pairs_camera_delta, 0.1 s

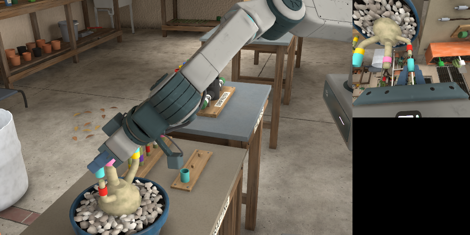R -154 90 717, -68 54 50, -30 42 -86, 17. Base. Camera 620, -4 -91 -42

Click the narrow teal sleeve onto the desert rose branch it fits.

position x=+0 y=+2 z=+1 grip=-17 | base forward=+0 left=+0 turn_left=+0.0
